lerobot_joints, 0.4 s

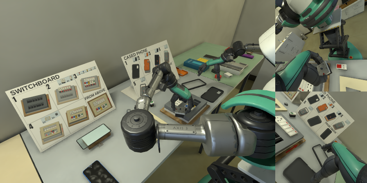R joints 128 84 -115 130 75 -56 31, 470 -247 124, 0 0 -100, 94 34 0, 96, tips 15 -12 123, 21 106 124, 4 106 125, -13 107 122, -28 104 102. L joints 90 51 -77 111 121 -90 -79, 375 111 111, -2 1 -100, 76 65 -1, 40, tips 15 -19 124, 24 -73 125, 7 -74 125, -10 -43 56, -22 -42 51. Torso joints 180. Camera 17 612 633, 67 -47 -58, -59 -81 -2
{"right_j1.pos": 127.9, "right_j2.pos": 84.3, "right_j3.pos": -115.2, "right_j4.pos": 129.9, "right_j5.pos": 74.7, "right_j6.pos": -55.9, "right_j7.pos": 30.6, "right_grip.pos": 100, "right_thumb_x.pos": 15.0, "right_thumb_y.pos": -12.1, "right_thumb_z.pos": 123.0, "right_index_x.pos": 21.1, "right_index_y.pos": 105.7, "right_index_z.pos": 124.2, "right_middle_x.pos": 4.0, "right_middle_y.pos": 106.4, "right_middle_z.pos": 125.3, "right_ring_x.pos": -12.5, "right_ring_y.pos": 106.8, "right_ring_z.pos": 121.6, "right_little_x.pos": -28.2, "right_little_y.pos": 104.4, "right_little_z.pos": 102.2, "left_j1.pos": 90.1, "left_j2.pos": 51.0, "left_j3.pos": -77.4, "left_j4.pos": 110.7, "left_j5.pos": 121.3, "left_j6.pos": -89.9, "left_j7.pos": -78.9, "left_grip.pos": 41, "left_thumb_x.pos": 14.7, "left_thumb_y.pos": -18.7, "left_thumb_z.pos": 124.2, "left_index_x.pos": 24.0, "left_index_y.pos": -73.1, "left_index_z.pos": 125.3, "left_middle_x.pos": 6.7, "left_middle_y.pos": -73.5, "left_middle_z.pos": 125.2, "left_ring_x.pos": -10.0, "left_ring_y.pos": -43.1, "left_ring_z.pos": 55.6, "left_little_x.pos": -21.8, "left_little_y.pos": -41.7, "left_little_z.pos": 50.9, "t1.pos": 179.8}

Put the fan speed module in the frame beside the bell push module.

{"right_j1.pos": 127.9, "right_j2.pos": 84.4, "right_j3.pos": -115.3, "right_j4.pos": 130.0, "right_j5.pos": 74.6, "right_j6.pos": -55.8, "right_j7.pos": 30.6, "right_grip.pos": 100, "right_thumb_x.pos": 14.9, "right_thumb_y.pos": -12.0, "right_thumb_z.pos": 123.1, "right_index_x.pos": 21.1, "right_index_y.pos": 105.6, "right_index_z.pos": 124.3, "right_middle_x.pos": 3.9, "right_middle_y.pos": 106.3, "right_middle_z.pos": 125.3, "right_ring_x.pos": -12.6, "right_ring_y.pos": 106.7, "right_ring_z.pos": 121.6, "right_little_x.pos": -28.2, "right_little_y.pos": 104.3, "right_little_z.pos": 102.2, "left_j1.pos": 92.9, "left_j2.pos": 21.6, "left_j3.pos": -80.4, "left_j4.pos": 90.1, "left_j5.pos": 119.3, "left_j6.pos": -98.5, "left_j7.pos": -90.5, "left_grip.pos": 26, "left_thumb_x.pos": 16.5, "left_thumb_y.pos": -39.7, "left_thumb_z.pos": 119.6, "left_index_x.pos": 22.8, "left_index_y.pos": -62.4, "left_index_z.pos": 123.2, "left_middle_x.pos": 5.7, "left_middle_y.pos": -63.3, "left_middle_z.pos": 122.4, "left_ring_x.pos": -10.2, "left_ring_y.pos": -43.4, "left_ring_z.pos": 55.3, "left_little_x.pos": -21.1, "left_little_y.pos": -40.9, "left_little_z.pos": 51.5, "t1.pos": 180.5}
